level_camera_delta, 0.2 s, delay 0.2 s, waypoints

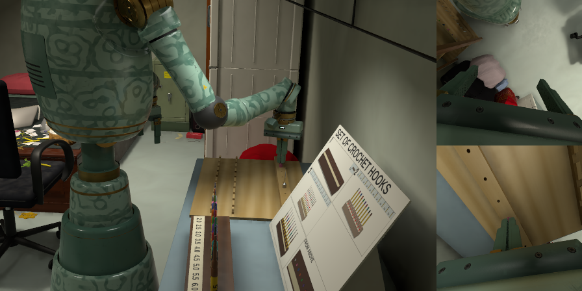R 208 509 1440, 0 100 0, -95 0 31, 1. L -247 546 1762, 0 100 0, -62 0 78, 110. Base. Camera 566, 1 31 95, 100 -2 0

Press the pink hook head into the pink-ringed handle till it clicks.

R491462480500500500499 L500500500 B500500501
